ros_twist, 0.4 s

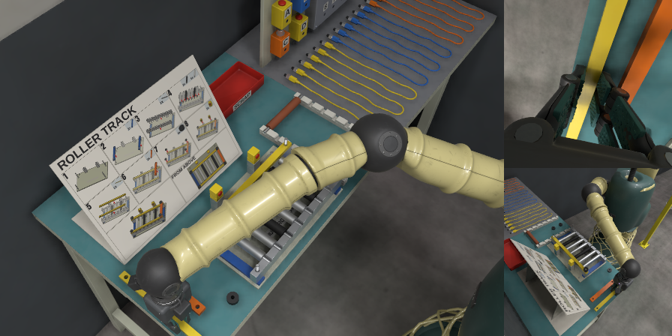R 764 366 12, 0 0 -100, -19 -98 0, 18. Base. Camera 424 652 1151, 27 -51 -82, -88 -47 0

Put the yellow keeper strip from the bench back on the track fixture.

twist: {linear: {x: -0.001, y: -0.004, z: 0.183}, angular: {x: 0.00, y: 0.00, z: 0.02}}
gripper: {position: 0.009}
cmd_vel: {linear: {x: 0.000, y: 0.000}, angular: {z: 0.000}}
